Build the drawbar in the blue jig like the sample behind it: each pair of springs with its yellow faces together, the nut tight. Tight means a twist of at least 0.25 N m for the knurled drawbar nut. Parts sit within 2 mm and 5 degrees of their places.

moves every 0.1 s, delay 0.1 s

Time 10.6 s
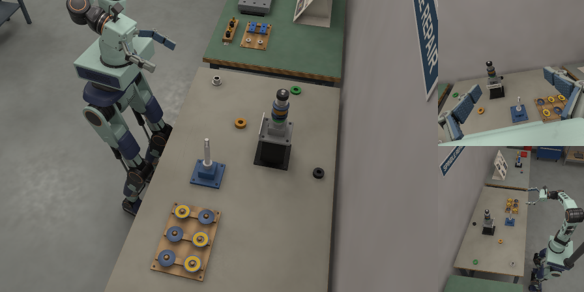C551 R462687483588534466470482406138e416632588

hold
B500499500
B501496500
B501493500
B502489500
B502486500
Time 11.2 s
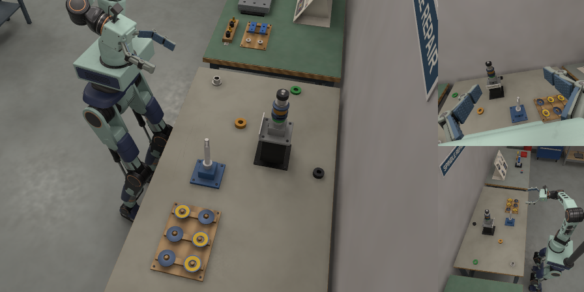C551 R462687481588534466470482406138e415632587

B503482500
B503479500
B504477500
B504474500
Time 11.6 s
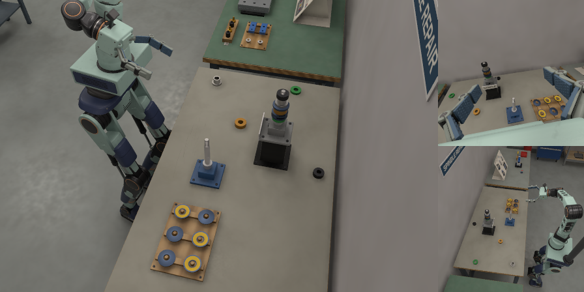C551 R460687474588534466470482406138e414632579

B504471500
B505469501
B505467501
B505466500
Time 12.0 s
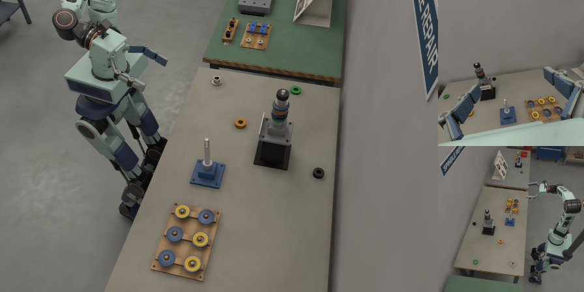C551 R457687462588534466470482406138e411632567

B506464500
B506463500
B506462500
B506461500
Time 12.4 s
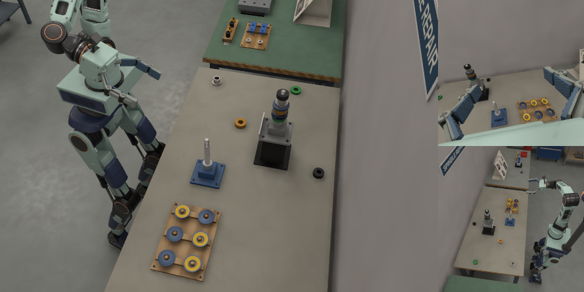C551 R454687446588534466470482406138e407632552

B506462500
B506463500
B506463501
B506463501
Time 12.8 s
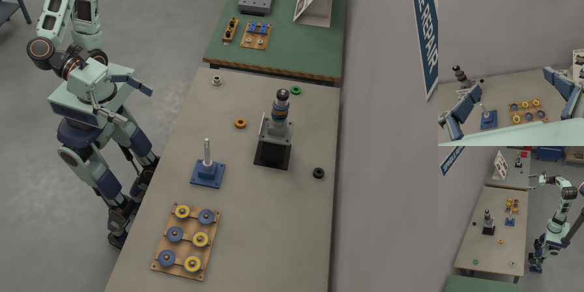C551 R450687429588534466470482406138e403632535

B505465500
B505466500
B505468500
B505470500
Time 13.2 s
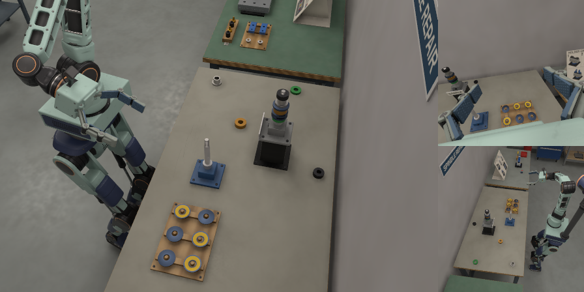C551 R447687414588534466471482406138e400632519

B504472500
B504475500
B503478500
B503481500
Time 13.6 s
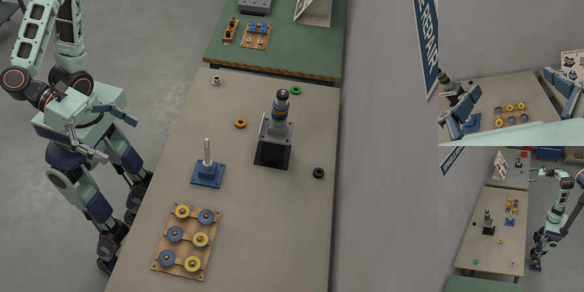C551 R444687401588534466471482406138e397632507

B503484501
B502488500
B501491500
B501494500
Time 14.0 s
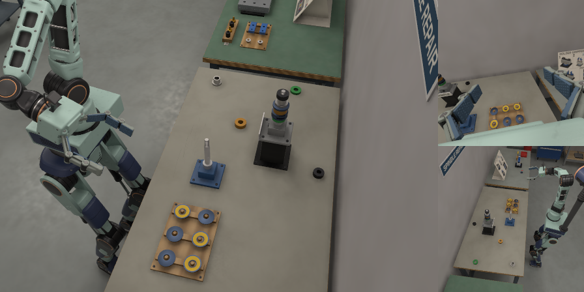C551 R442687394588534466471482406138e395632500

hold
hold
hold
hold
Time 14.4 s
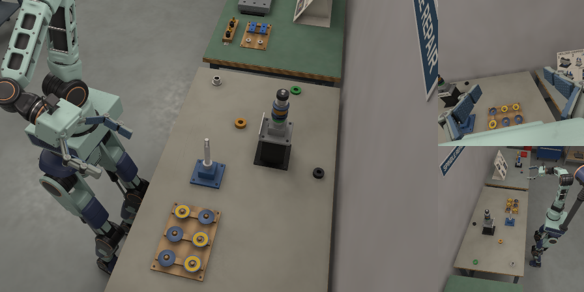C551 R442687393588534466471482406138e395632498

hold
hold
hold
B500502500
B499507500
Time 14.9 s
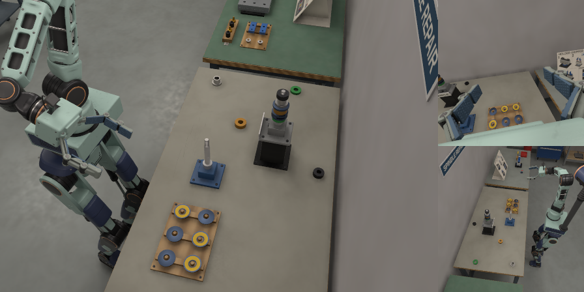C551 R442687393588534466471482406138e395632498

B497515500
B496523500
B495528500
B495530500
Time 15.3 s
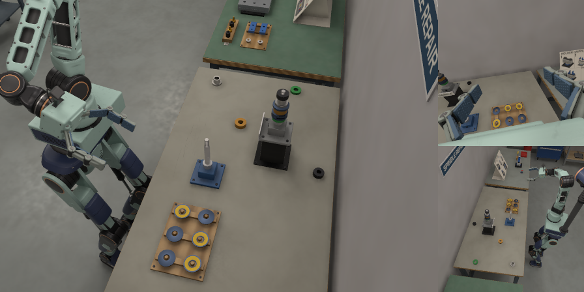C551 R444687400588534466471482406138e396632504

B495531500
B495529500
B496525500
B497520500
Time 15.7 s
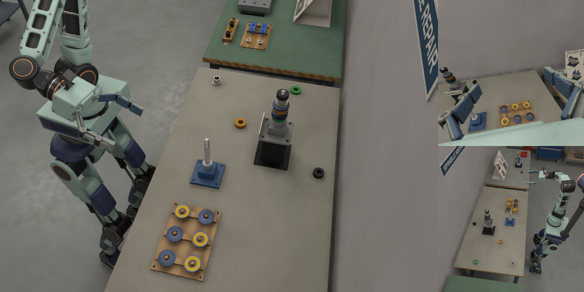C551 R446687414588534466471482406138e399632518

B498513500
hold
hold
hold
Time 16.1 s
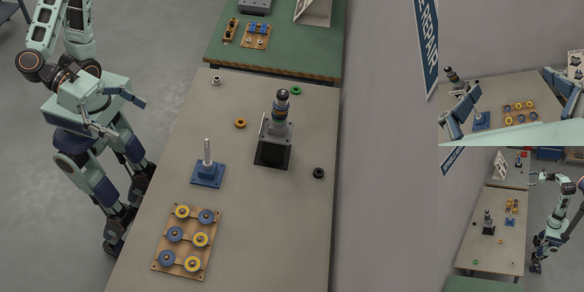C551 R447686419588534466471482406138e401632524

hold
hold
hold
hold
R506507504500497499460
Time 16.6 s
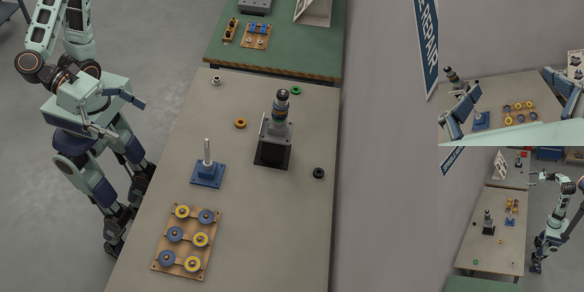C551 R447687418588534466471482406138e400632523

R513515509500493498460
R521524516501488498460
R528530523502484498460
R531532528502483498460
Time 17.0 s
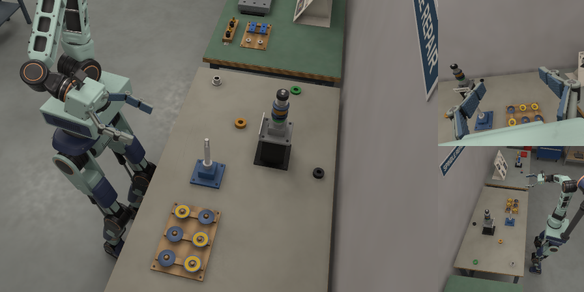C551 R453693422591532476480483403116e396631518

R532531531502483498470
R533530534502484499500
R532528535502485501500
R532526537502485501500
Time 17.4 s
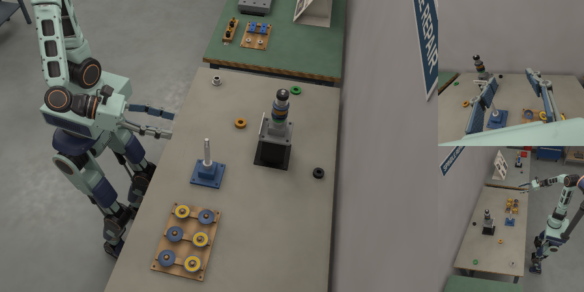C551 R467707436595530501505486401072e386630503

R531524536501486501500
R531522537501487502500e493506471
R531521538501488503500e496507473
R532521540501489504500e501508473
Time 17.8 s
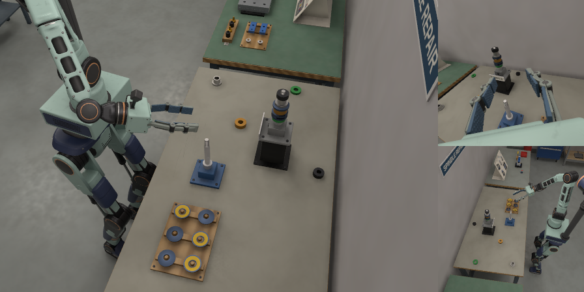C551 R481717452593531522526489404072e382633488

R532521540501490504500
R532520540500490504500
R531519540499491504500
R531519540499492504500
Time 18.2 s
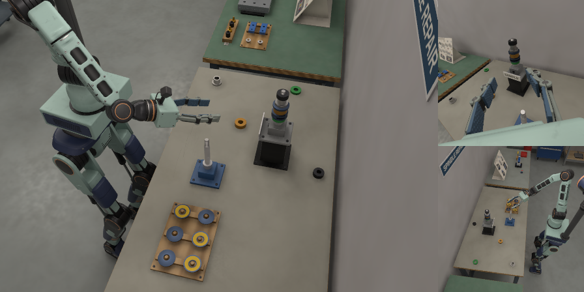C551 R495727471586535538543491410072e384637475

R532518541499492504500
R532518540499492504500
R531518540499493504500e528515480
R531518540499494504500e530516484
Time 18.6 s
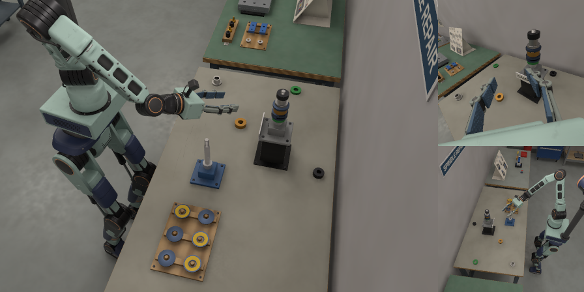C551 R509735489578540548555493417072e394643465

R532518540498495504500e534516488
R532518540498495504500e537517492
R531518539498496504500e539517496
R531519538498497504500e540518500
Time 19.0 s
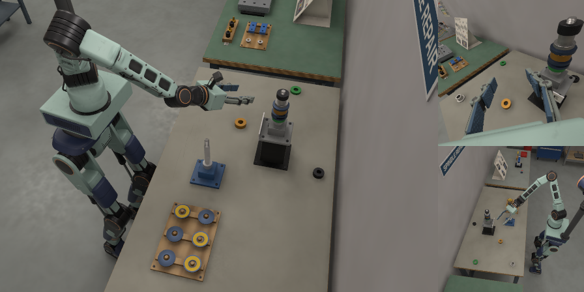C551 R522743508570545555563495423072e410651459

R533519540498496504500e542520503
R533519538498497504500e542520507
R533520537498498503500e542520512
R532520537498498502500
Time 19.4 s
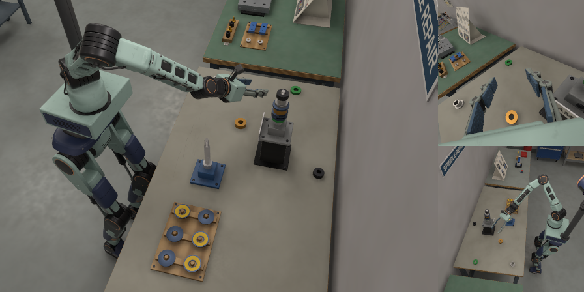C551 R536752525564551558569497427072e428660460

R533521537499498502500
R534522536499499502500
R534522536499499502500
R534523535499500502500
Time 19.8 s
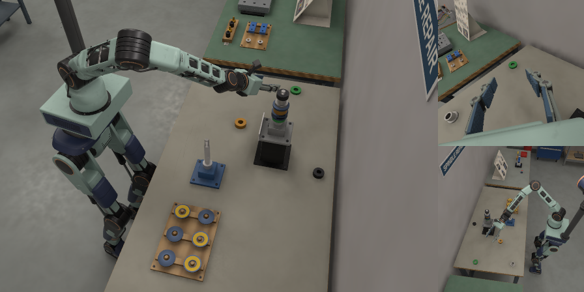C551 R549762543559554560572498430072e446669469

R534524534
R535525532499501500500
R535526532500501500500
R535527532
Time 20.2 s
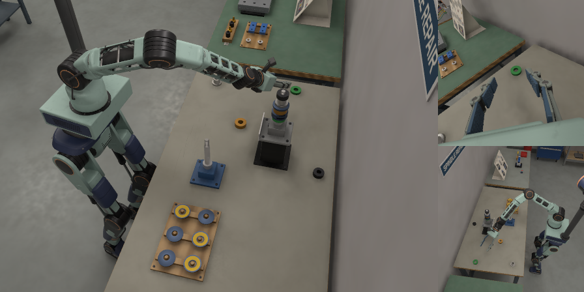C551 R563774558557556560573500431072e461680485

R533527528
R526522520501502499500
R518515513
R511507504
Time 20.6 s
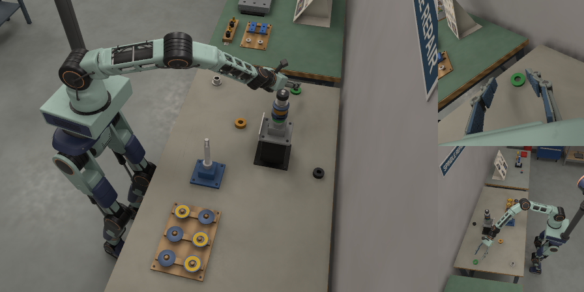C551 R576786572557556560573501431072e470695501

hold
hold
hold
hold
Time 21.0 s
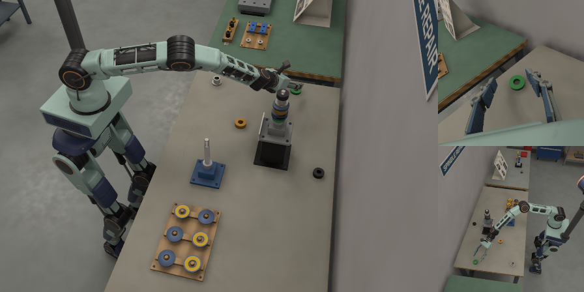C551 R578788573558555560572500430072e471698503

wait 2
R501499499
hold
R500500500
hold
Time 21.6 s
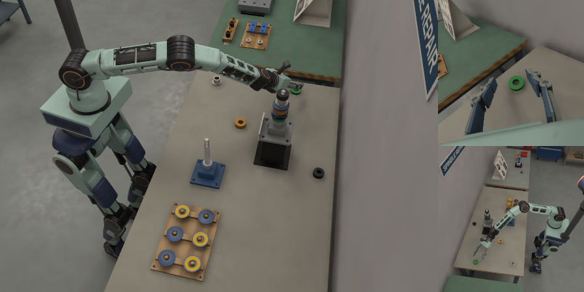C551 R579787573558555560572500430072e471698503

hold
R504508502
R509517505
R512525508
R512528508500500500496
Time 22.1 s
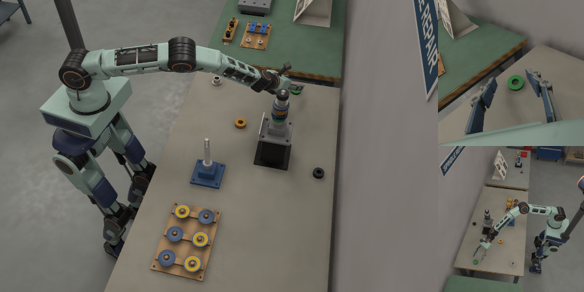C551 R580791574558556560572500430072e472702505

R508522505
R503514502500500499460
R501506499500501499460
R501502499500501500460
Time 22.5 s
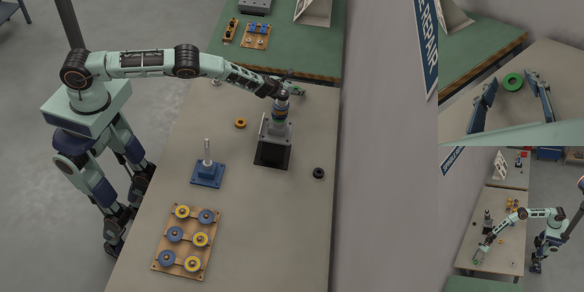C551 R584801576558555560572500431062e474712510

R500501500500500500460
R500501500500500500490
R500501500500500500490
R500501500500500500490
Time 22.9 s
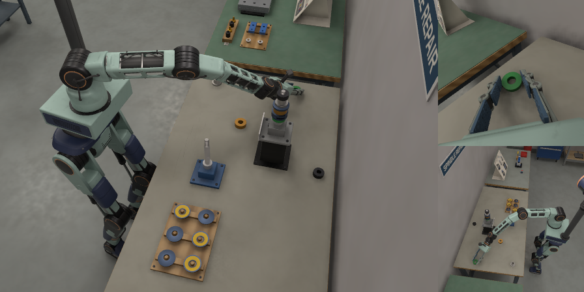C551 R584801576558555560572500430047e474713510

hold
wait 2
R498494498
R495486495499500501500
R489475486499500503500
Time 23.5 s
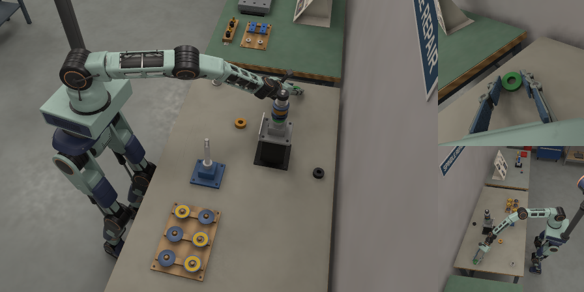C551 R583800575558556560572500430047e474712509

R482468477498500504500
R476466469497499504500
R472468466497499505500
R471469464497499505500
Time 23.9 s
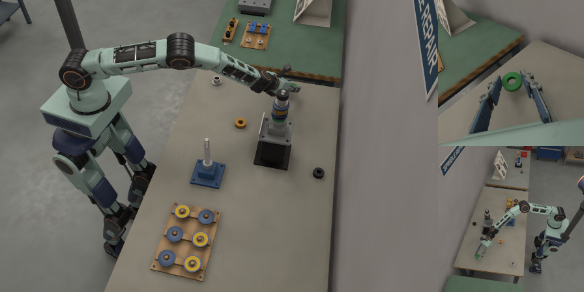C551 R577788566556560558571501430047e470694503

R470471464497499504500
R469472463498499504500
R468473462499500504500
R468475462499500503500
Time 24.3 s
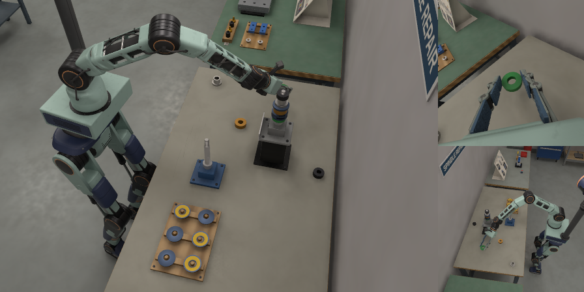C551 R564775550552565555572502430047e460674496

R467476462499500502500
R467477462
R467478463500500501500
R466479461500501501500
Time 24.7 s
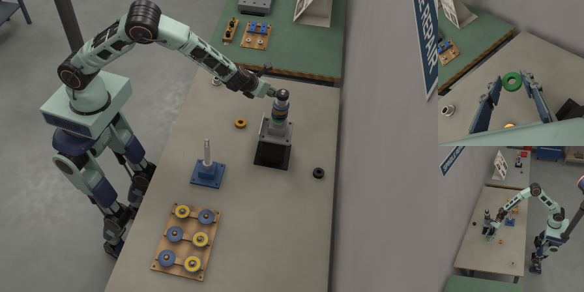C551 R550765533551567554571503429047e448660489

R466480461500502501500
R466482462500502500500
R465483461501502499500
R465484460501502499500
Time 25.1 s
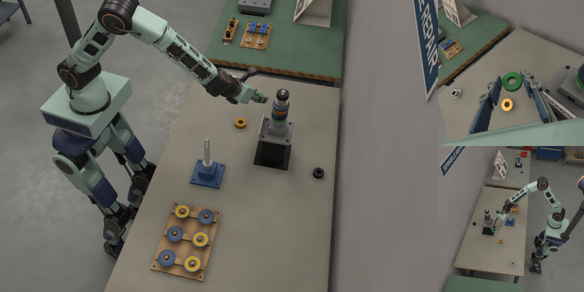C551 R535756516552567552568503427047e433649484

R465486459501503499500
R465488459501504499500
R465489459502504498500
R465490459502504497500
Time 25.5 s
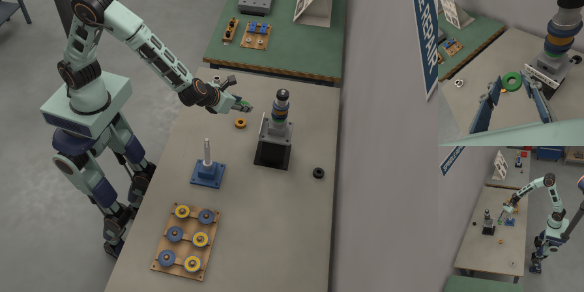C551 R520750498557565550564503424047e420642482

R464492458501505497500
R465493459501506497500
R465495458502507496500
R466497459502507496500
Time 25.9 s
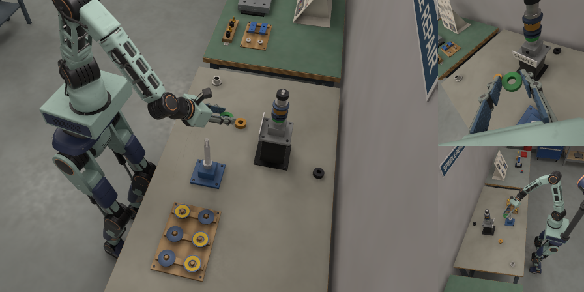C551 R504746480564561547558501418047e409639481

R468498461501508496500
R476499471501506497500
R484501481501504498500
R493501490500502499500
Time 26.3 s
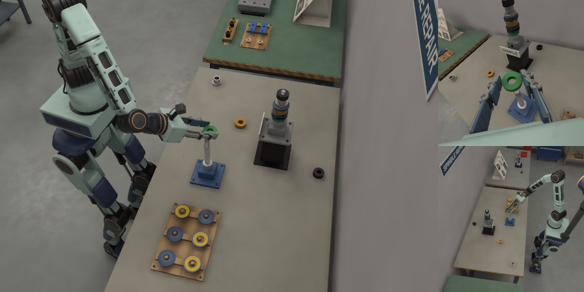C551 R491745464572556540549500413047e403638478

R498500497
hold
hold
R500506501
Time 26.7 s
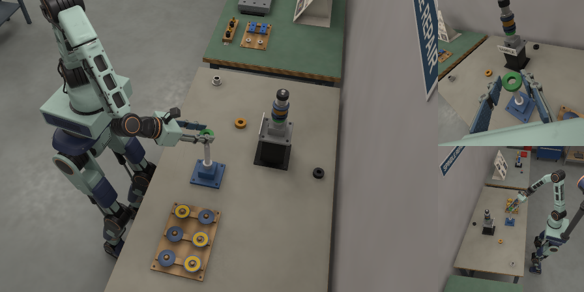C551 R489745462573555539547500412047e403638478

R499513502
R500518502
R500521501
R500525500
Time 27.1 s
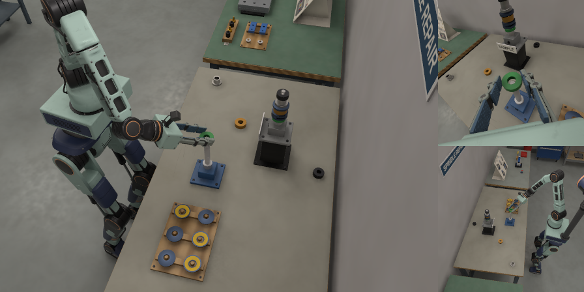C551 R489750462573555539547500412047e404640474

R500530499
R500536499
R500541499
R500542499
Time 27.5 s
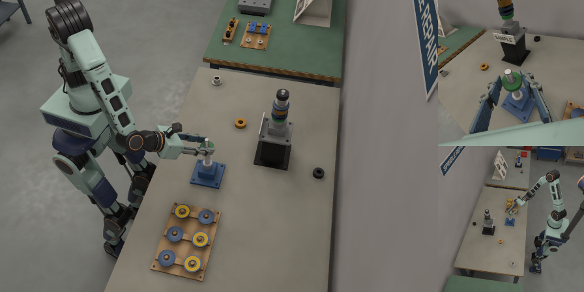C551 R489764462573555540548500412047e409647464

R500537499
R500526500
R500515500500501500525
R500506499
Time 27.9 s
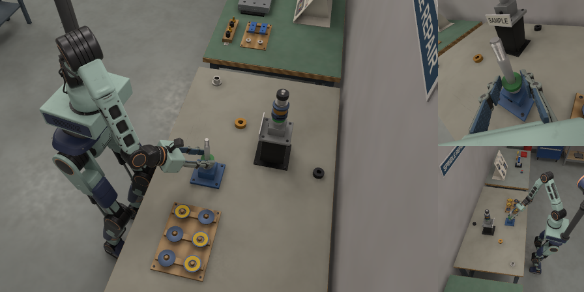C551 R489780463573555540548500412047e415658453

R500502499
hold
hold
R500500501
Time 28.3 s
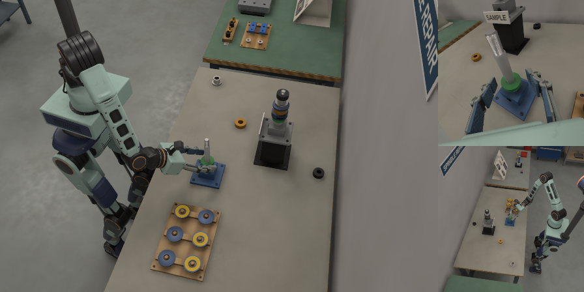C551 R489781462574555539547500412072e415659452

hold
hold
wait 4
R493500497
R485499492
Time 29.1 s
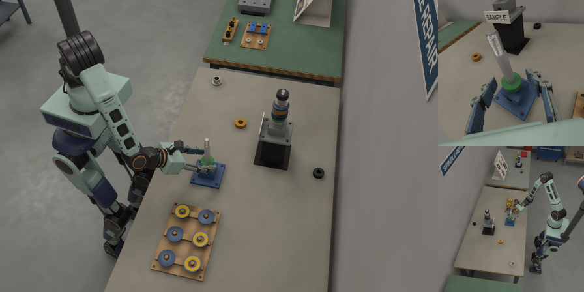C551 R489781462574555539547500412072e415659452

R475499483499502501500
R469499475499506501500
R469501466500510501500
R471505458500513503500
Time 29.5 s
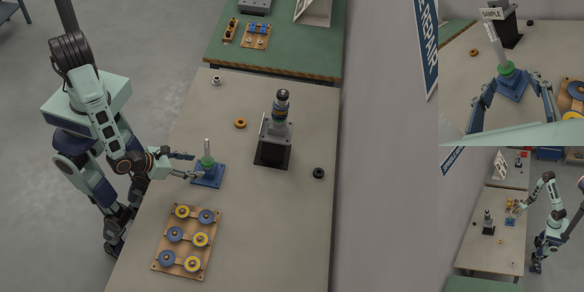C551 R478781453576556534541500409072e410657451

R477509454499515503500
R481511453499517503500
R484512454499517502500
R487512457499515501500
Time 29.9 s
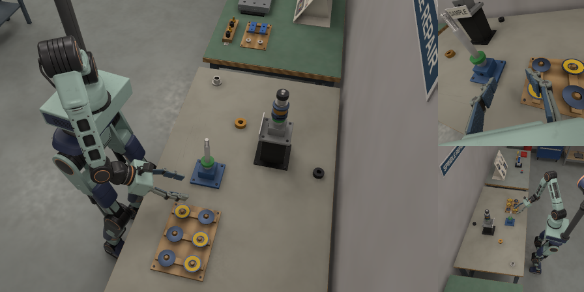C551 R468785433579559515519500402072e404658448

R491510468500511500500
R495506480500507500500
R497503490500504500500
hold
